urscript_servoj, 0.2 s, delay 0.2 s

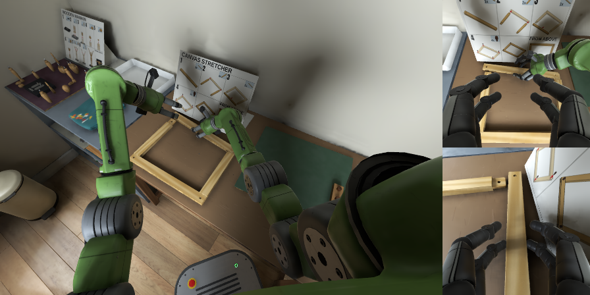R joints 2 9 53 24 49 -61 57, 725 -120 29, 59 40 -70, 56 -83 0, 46, tips 18 -31 147, 18 31 147, -18 24 146, -18 -23 146. L joints -10 11 64 52 62 -115 97, 649 -10 264, 41 -49 -77, -76 -64 0, 53, tips 18 35 146, 18 -35 146, -18 -34 146, -18 34 146. Torso joints 650. Base. Head -19 54. Camera 104 -24 727, 55 -19 -81, -32 -95 0
servoj([0.0426, 0.1657, 0.9165, 0.4235, 0.8492, -1.0578, 1.0023]) # right
rq_move(163) # right
set_thumb([0.018, -0.031, 0.147]) # right
set_index([0.018, 0.031, 0.147]) # right
set_middle([-0.018, 0.024, 0.146]) # right
set_ring([-0.018, -0.023, 0.146]) # right
servoj([-0.1797, 0.1989, 1.1102, 0.9097, 1.0879, -2.0080, 1.7016]) # left
rq_move(147) # left
set_thumb([0.018, 0.035, 0.146]) # left
set_index([0.018, -0.035, 0.146]) # left
set_middle([-0.018, -0.034, 0.146]) # left
set_ring([-0.018, 0.034, 0.146]) # left
set_torso([0.650])
set_base([0.000, 0.000, 0.0000])
set_head([-0.3244, 0.9459])

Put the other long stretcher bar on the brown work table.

servoj([0.0573, 0.0974, 0.9667, 0.4568, 0.8790, -1.1004, 0.9855]) # right
rq_move(162) # right
set_index([0.018, 0.031, 0.146]) # right
set_middle([-0.018, 0.008, 0.141]) # right
set_ring([-0.018, -0.008, 0.141]) # right
set_base([0.000, 0.000, -0.0001])
